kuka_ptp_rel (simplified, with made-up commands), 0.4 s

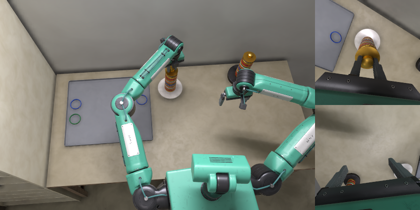R joints 121 52 -95 119 -63 98 -111, 451 -219 1071, 0 0 -100, 0 100 0, 110. L joints 100 10 -87 59 96 -98 -117, 717 31 1001, 0 0 -100, 22 -98 0, 29. Torso joints 527. Base. Camera -56 220 2281, 41 -6 -91, -15 -99 0

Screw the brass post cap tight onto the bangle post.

L: PTP_REL {A1 -0.91, A2 -0.06, A3 1.62, A4 0.25, A5 -1.76, A6 -1.08, A7 -27.76}
L: GRIP(18.9)
